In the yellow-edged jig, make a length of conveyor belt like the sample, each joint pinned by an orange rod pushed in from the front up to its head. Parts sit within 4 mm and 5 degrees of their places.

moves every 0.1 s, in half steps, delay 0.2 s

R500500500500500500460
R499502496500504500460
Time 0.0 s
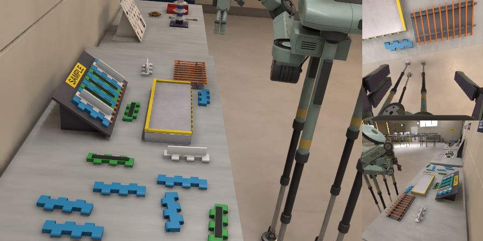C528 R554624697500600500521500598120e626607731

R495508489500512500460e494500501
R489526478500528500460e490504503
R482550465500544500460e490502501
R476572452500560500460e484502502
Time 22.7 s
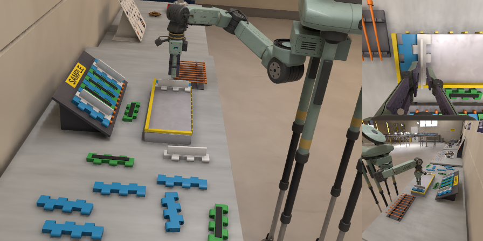C528 R506663664500600500497500400016e572621723

B502518504
B502521505
B502525505
B503527506
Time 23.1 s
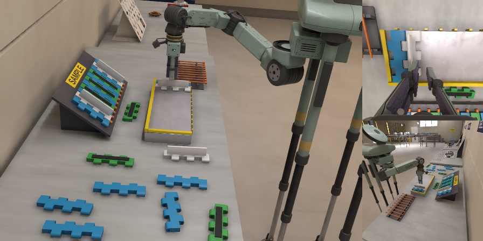C528 R504663656500600500498500400016e569621717

B504531507
B504533507
B503535507
B503537508
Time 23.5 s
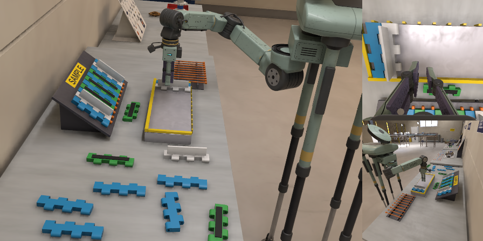C528 R499664641500600500500500400016e564621704

B504540509
B505541509
B505543510
B504545510
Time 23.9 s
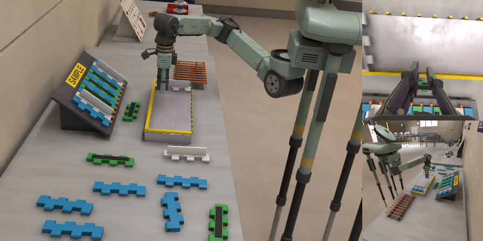C528 R495663621500600500502500400016e558621686

B504546510
B504545510
B505545510
B505545510
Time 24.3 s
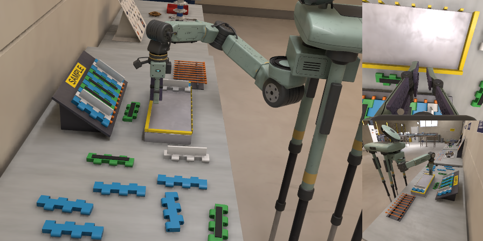C528 R490663597500600500505500400016e551621664

B505544510
B504544510
B504543509
B504542509
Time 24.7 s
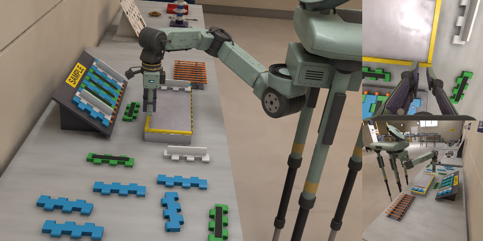C528 R485663573500600500508500400016e544621642

B504541509
B504538508
B504535508
B504534508
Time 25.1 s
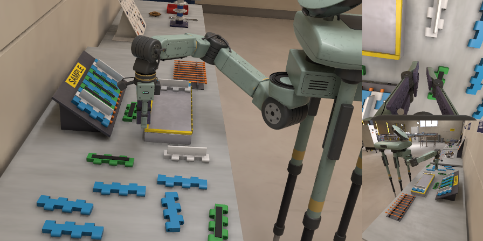C528 R481664551500600500511500401016e539621621

B503531507
B503529506
B503525505
B502522505
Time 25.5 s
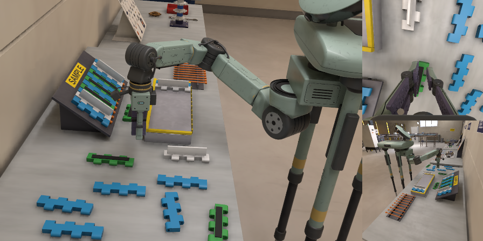C528 R479664533500600500513500401016e535621604

B502518504
B501515503
B501512503
B501508502
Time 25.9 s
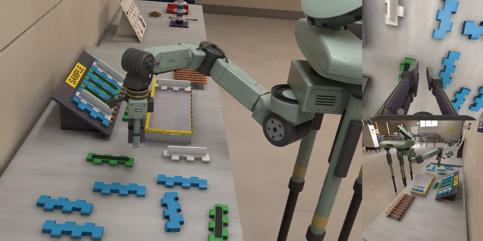C528 R478663522500600500514500401016e532621593

hold
hold
hold
R500500500
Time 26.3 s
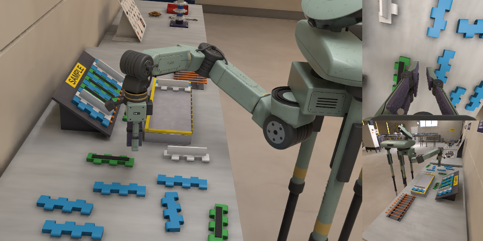C528 R477664519500600500515500401016e531621589

hold
hold
R500484500500500500532
R500468500
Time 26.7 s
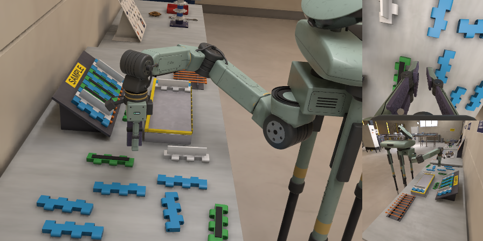C528 R477664519500600500515500401016e531621589

R497456495
R491458491500502500500
R476478481500504500500
R464502469500506500500
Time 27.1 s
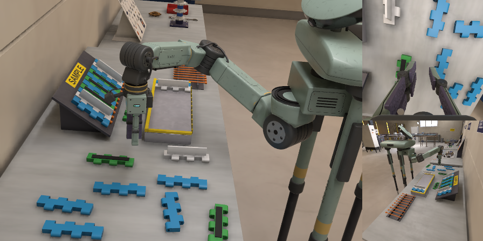C528 R477656518500600500515500401031e531618588

R446520454500508500500
R431528442500510500500
R418534432500514500500
R411538425500514502500
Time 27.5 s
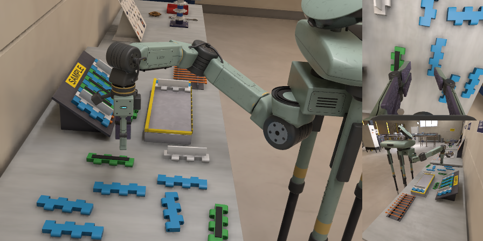C528 R467657511500600500510500400048e525617580

R411538423500514502500
R411538425500514502500
R415536428499514504500
R420536433499514504500
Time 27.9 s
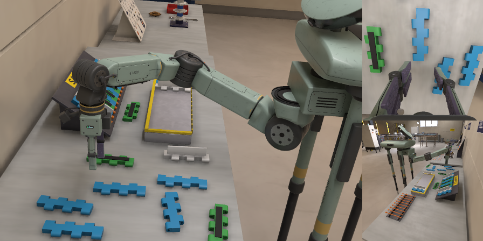C528 R449665495502600500499500400048e512619561

R435534445499510504500
R451532459499508504500
R469534476
R485532490500502502500
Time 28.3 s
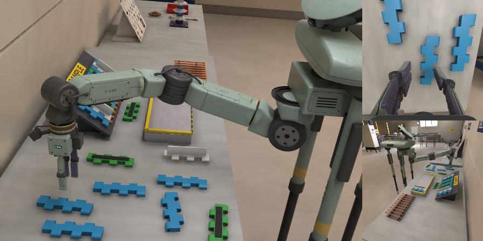C528 R434672482501600500491500400048e503624540

R494520497
R498508500
hold
hold
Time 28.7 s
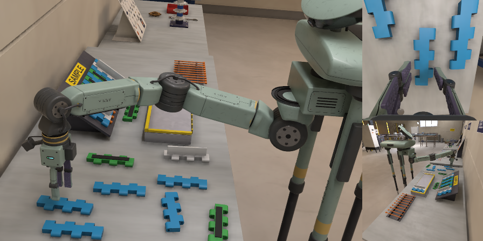C528 R431678480500600500489500401048e502628534

R502510502
R501522504
R501536504
R502542502
R502538502
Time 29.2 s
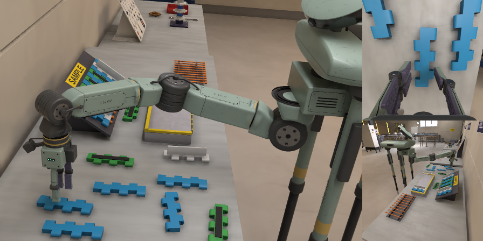C528 R431680480500600500489500401048e502629536

R500528502
R500516502
hold
hold
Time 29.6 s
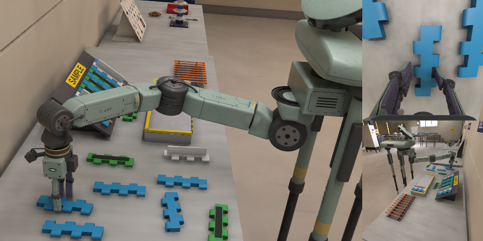C528 R431688481500600500489500401048e501632537

hold
R500500498500500500479
hold
R500500500
hold
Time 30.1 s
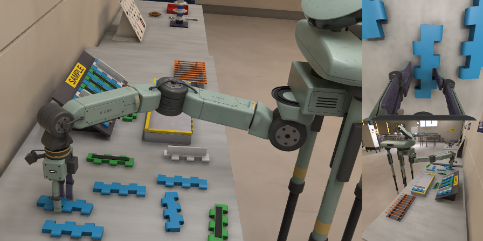C528 R431688481500600500489500401045e501633537

hold
hold
hold
hold
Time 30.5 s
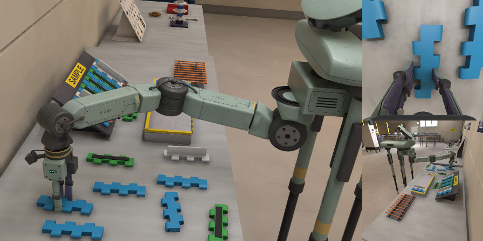C528 R431688481500600500489500401037e501633537

R500482500
R500462500
R501444504
R506438513
R514452534
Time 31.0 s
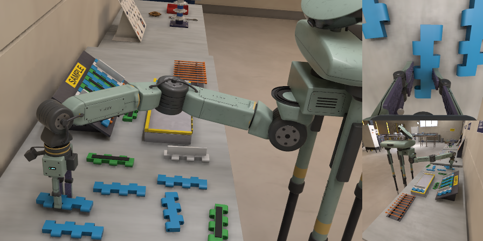C528 R431685481500600500489500401037e502631537

R524470558
R535484583500498500500
R543486601
R547488611e546498611
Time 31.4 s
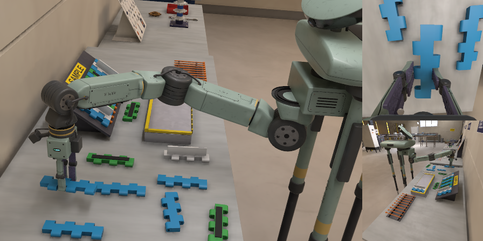C528 R434675488500600500489500401037e504626544

R552488620500498498500
R552490622
R554488624
R552488622500498498500
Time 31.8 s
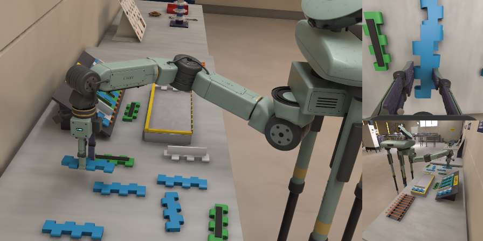C528 R444672511498600500490500400037e514624568

R552488622
R554488626500498498500
R554488626
R554488626500498498500
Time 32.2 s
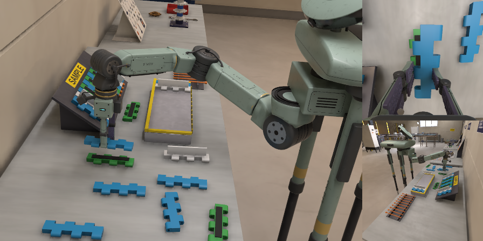C528 R455670537498600500492500400037e530623588

R552488622500498498500
R550488620500498498500
R550488622500498498500
R552488622e579490529
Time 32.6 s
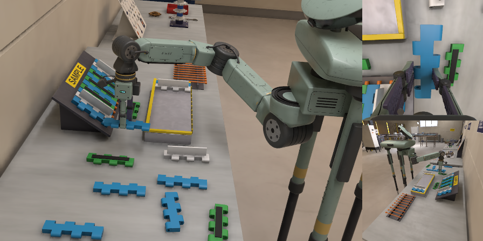C528 R467667564499600500493500400037e548623601

R554488624e580482523
R554488624e572488518
R552488622500498500500
R552488622
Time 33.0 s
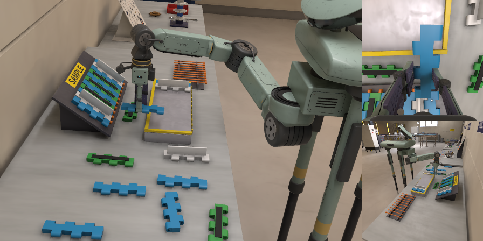C528 R478664590499600500494500400037e565622608

R550488622502498498500
R550488622502498498500
R551488618
R549490614502498500500
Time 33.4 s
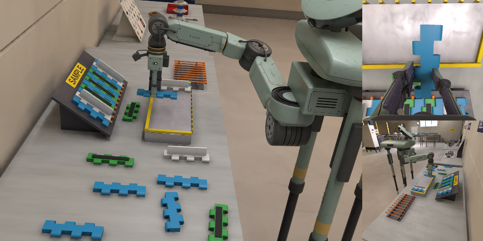C528 R489662617500600499495499400037e577622611

R545492603
R534498579
R526508562
R513532536
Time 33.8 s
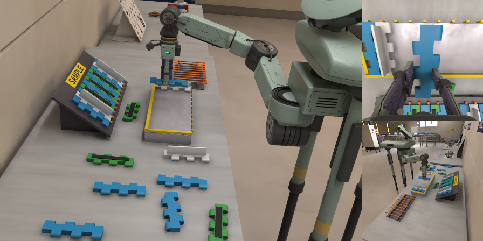C528 R500660640499600499497499400037e582622611

R504552513
R500554502
R500544500
R500526500
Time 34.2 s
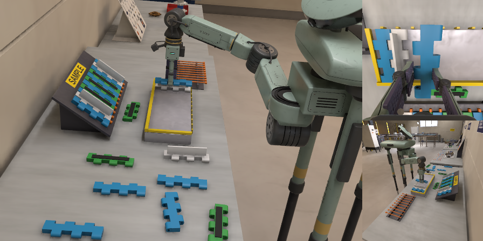C528 R503666649500600500497500400037e583625612

hold
hold
hold
R498514498498500500500
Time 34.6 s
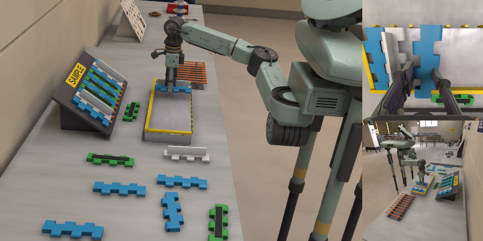C528 R503672649500600500497500400037e584628613

R498526498
R498532500
R498524500
R498514500
hold
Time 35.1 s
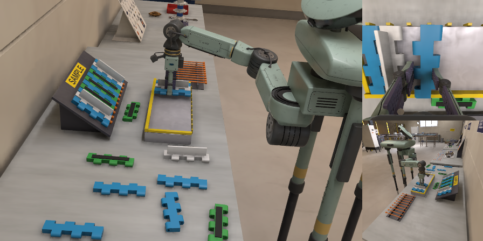C528 R503676649500600499497499400037e585631614

hold
hold
R498500500500500500510
R498500500500500500504
hold
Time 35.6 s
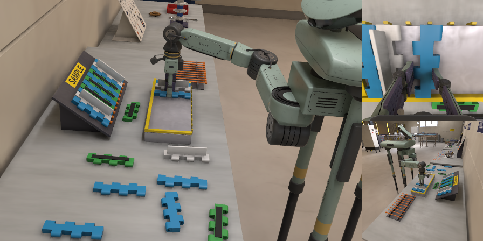C528 R503678649500600499497499400037e585632614

hold
hold
hold
R500484500
R500464500
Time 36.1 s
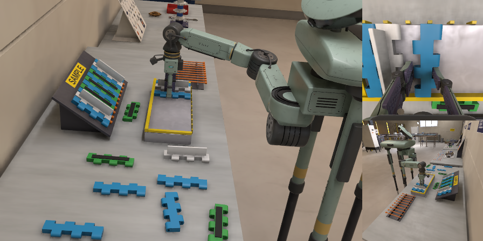C528 R503678649500600499497499400041e585631614

R500444500
R496438497502494500500
R482450487500478500500
R465474475500462500500
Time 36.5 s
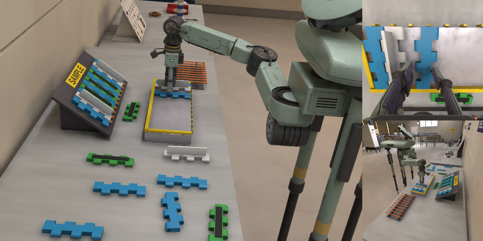C528 R503670649500600500497500400041e584628613

R451498463500444500500
R441510456500432500500
R436516453500426500500
R434516451500424500500
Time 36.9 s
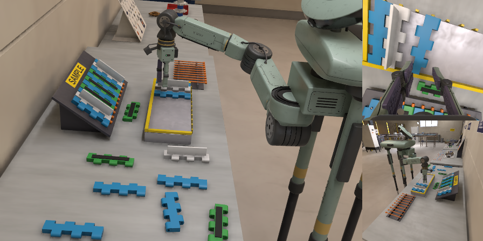C528 R495665643500600500529500404041e578625612

R436516451500426500500
R436516451502426500500
R434518451502424500500
R436518453500426500500
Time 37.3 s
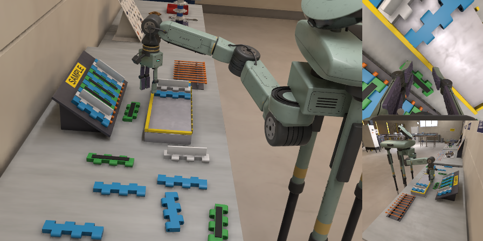C528 R481668633500600499576499435041e567627610

R441520458500432500500
R452522463500442502500
R469528476500462502500
R485530490500482500500
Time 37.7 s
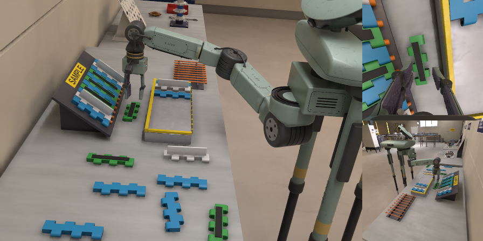C528 R468673623501600500598499482041e555629606

R494522497500494500500
hold
hold
hold
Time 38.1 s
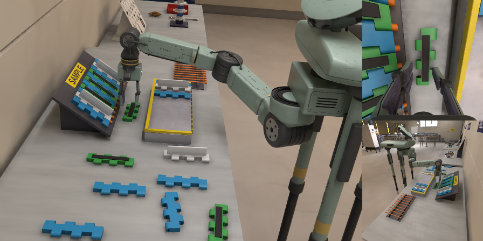C528 R464678621500600500600500495041e552632605

R500510500500500500507
R502522500
R502536500
R500542502500500502500
R500538502
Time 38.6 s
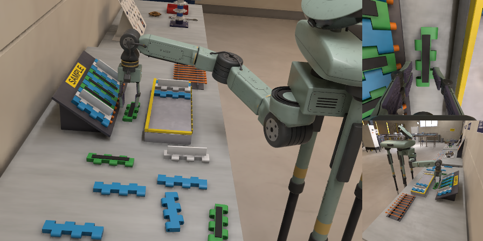C528 R465680621500600500600500495045e552633606

R500528500
R500514500
hold
R500500500
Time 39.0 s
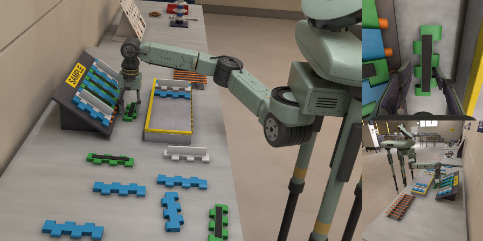C528 R465688621500600500600500495048e553637607

hold
R500500500500500500479
hold
hold
hold
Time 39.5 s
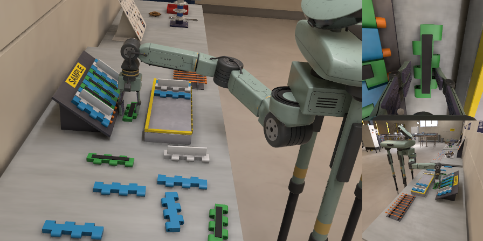C528 R465688621500600500600500495046e554638607

hold
hold
hold
hold
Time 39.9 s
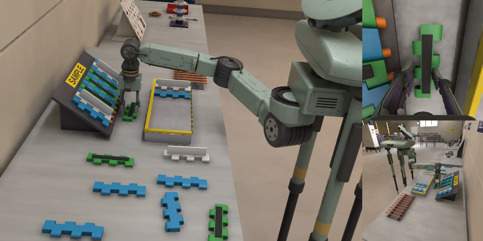C528 R465688621500600500600500495037e553638607

R500484500
R500464500
R500436500
R502420500500502498500
R512424502500512498500
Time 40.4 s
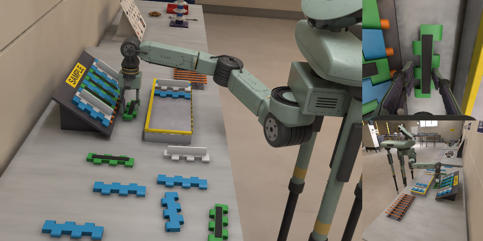C528 R464685621500600500600500495037e553636607

R522440505500524500500
R537458513500542500500
R550474517500558500500
R558484518500566500500e556472516
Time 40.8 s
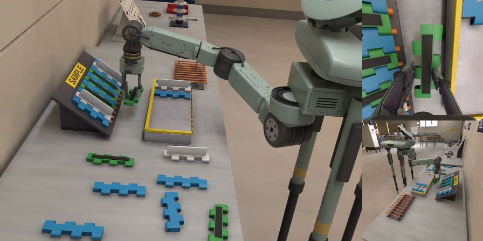C528 R467670621500600500599500486037e554628605

R558486516500566500500e559470512
R558484516498568500500
R558484518498568500500
R556484518498566498500
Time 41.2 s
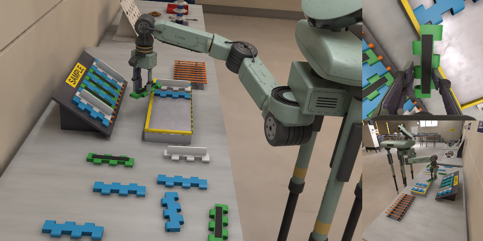C528 R478665625500600501583501444037e565623608

R558484518500568498500
R556486516500566500500
R556486518500564500500
R552492517498560500500
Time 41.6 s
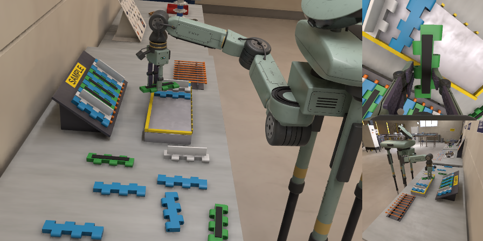C528 R491662629500600500545500411037e577619610

R543506512498550500500
R527530508500532498500
R510550503500514498500
R502554502
